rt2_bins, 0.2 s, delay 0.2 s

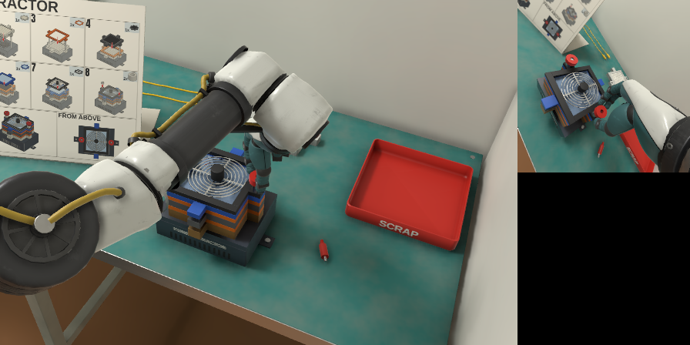R 451 -524 148, 0 -1 -100, 84 54 -1, 27, tips 16 26 124, 24 68 125, 6 68 125, -9 40 58, -22 40 53. Base. Camera -125 -735 733, 68 25 -69, 39 -92 6

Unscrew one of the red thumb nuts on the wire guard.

0 128 128 129 128 128 73 162 128 128 128 128 126 128 128 128 128 128 127 130 128 128 128 128 128 128
